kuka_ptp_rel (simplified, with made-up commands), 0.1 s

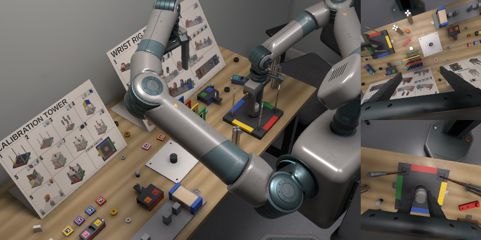R joints 111 42 -119 125 95 -69 70, 491 -200 50, 0 0 -100, -15 99 0, 39. L joints 119 20 -99 77 115 -98 56, 649 99 311, 0 0 -100, 0 100 0, 128. Torso joints 606. Base. Camera -248 848 1275, 53 -46 -71, -68 -73 -3

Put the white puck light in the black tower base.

R: PTP_REL {A1 -0.30, A2 0.06, A3 -0.12, A4 0.19, A5 -0.62, A6 0.27, A7 0.32}
R: GRIP(28.9)
